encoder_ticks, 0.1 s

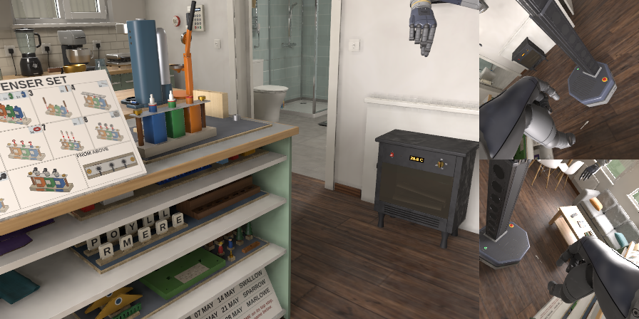R joints 101 88 -74 88 126 -112 -93, 270 -438 1146, 0 0 -100, -4 100 0, 18, tips 15 24 124, 15 70 126, 7 43 74, -10 40 66, -21 39 59. L joints 101 99 -109 77 128 -101 -145, 223 510 1040, 7 -2 -100, 43 90 1, 46, tips 15 -4 125, 15 -87 126, 6 -43 74, -10 -40 66, -22 -39 60. Torso joints 667. Base. Camera 485 1002 1247, 26 -91 -32, -96 -26 -3
3198,3050,1203,3047,3482,771,987,18,15,24,124,15,70,126,7,43,74,-10,40,66,-21,39,59,3197,3169,807,2924,3500,900,396,46,15,-4,125,15,-87,126,6,-43,74,-10,-40,66,-22,-39,60,667,0,0,2048

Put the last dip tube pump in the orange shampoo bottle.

3197,3055,1207,3044,3487,768,990,18,15,24,124,15,71,126,7,43,75,-10,40,66,-21,39,59,3207,3131,797,2996,3497,993,435,31,15,-15,125,15,-76,126,6,-43,74,-10,-40,66,-21,-39,60,663,0,0,2048
